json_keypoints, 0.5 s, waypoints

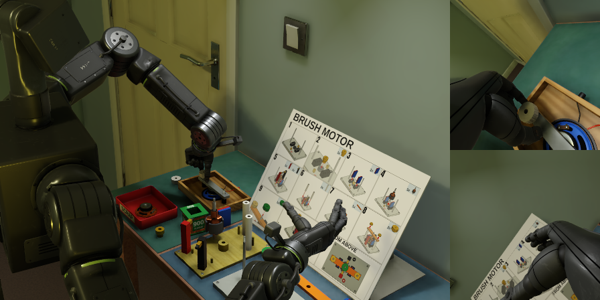R 506 -221 249, 43 89 16, 90 -43 1, 81, tips 13 -10 103, 18 89 104, 3 90 105, -11 90 102, -24 88 86. L 520 307 52, 0 -1 -100, -15 -99 1, 22, tips 13 -15 104, 12 -63 105, 5 -37 62, -8 -34 56, -18 -33 51. Base. Camera -99 -1059 884, 40 80 -45, 90 -45 0
{"right": {"points": [455.0, -327.8, 229.7, 460.7, -199.3, 249.0, 551.4, -242.8, 249.7], "thumb": [12.5, -10.3, 103.3], "index": [17.8, 89.0, 104.3], "middle": [3.3, 89.6, 105.3], "ring": [-10.6, 89.9, 102.2], "little": [-23.6, 87.9, 85.8]}, "left": {"points": [520.4, 308.1, 172.4, 517.2, 285.8, 52.6, 523.5, 327.5, 52.1], "thumb": [13.0, -15.2, 104.4], "index": [12.5, -63.2, 105.0], "middle": [4.9, -36.6, 61.8], "ring": [-8.4, -33.5, 55.6], "little": [-18.1, -32.6, 50.5]}, "base": [0.0, 0.0, 0.000]}

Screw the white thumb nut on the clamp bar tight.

{"right": {"points": [454.3, -327.6, 230.1, 460.0, -199.0, 249.1, 550.7, -242.5, 250.0]}, "left": {"points": [521.4, 307.0, 176.7, 522.0, 287.2, 56.5, 520.6, 328.7, 56.8], "thumb": [12.8, -15.0, 104.4], "index": [12.4, -62.6, 105.0], "middle": [4.9, -36.7, 62.0], "ring": [-8.4, -33.5, 55.5], "little": [-17.9, -32.5, 50.6]}, "base": [-0.1, 0.0, 0.000]}
